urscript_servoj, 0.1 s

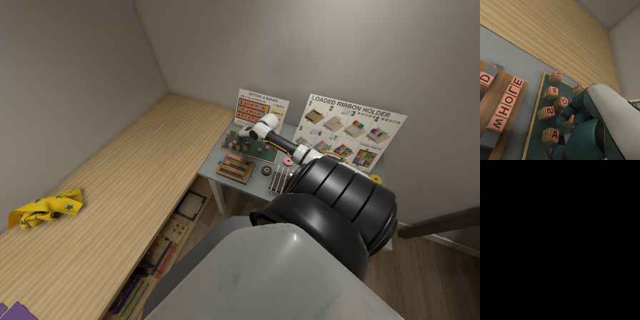R joints -6 47 94 50 -51 -9, 420 -465 71, -1 -3 -100, 98 18 -1, 13, tips 15 27 124, 15 67 126, 7 43 71, -10 41 65, -21 40 59. Torso joints 446. Base. Head -44 55. Camera 42 -56 737, 41 -39 -82, -70 -71 0
servoj([-0.1052, 0.8188, 1.6490, 0.8791, -0.8872, -0.1606])
rq_move(220)
set_thumb([0.015, 0.027, 0.124])
set_index([0.015, 0.067, 0.126])
set_middle([0.007, 0.043, 0.071])
set_ring([-0.010, 0.041, 0.065])
set_little([-0.021, 0.040, 0.059])
set_torso([0.446])
set_base([0.000, 0.000, 0.0000])
set_head([-0.7745, 0.9657])

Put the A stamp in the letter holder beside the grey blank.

servoj([0.0196, 0.8274, 1.4838, 1.1482, -0.9622, -0.5695])
set_middle([0.006, 0.043, 0.073])
set_ring([-0.010, 0.040, 0.066])
set_base([0.000, 0.000, 0.0001])
set_head([-0.7718, 0.9655])
